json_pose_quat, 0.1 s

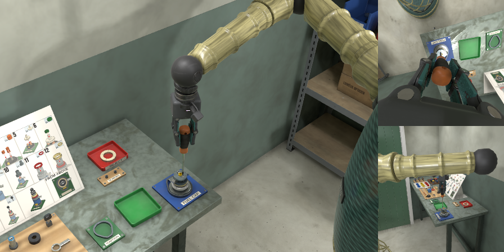R 620 -278 253, -1 1 -100, 92 40 0, 31. Camera 410 780 1201, 14 -75 -64, -98 -22 4
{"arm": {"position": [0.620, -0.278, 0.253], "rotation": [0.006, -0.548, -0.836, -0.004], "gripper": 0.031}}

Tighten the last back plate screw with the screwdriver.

{"arm": {"position": [0.619, -0.278, 0.253], "rotation": [0.007, -0.354, -0.935, -0.003], "gripper": 0.022}}
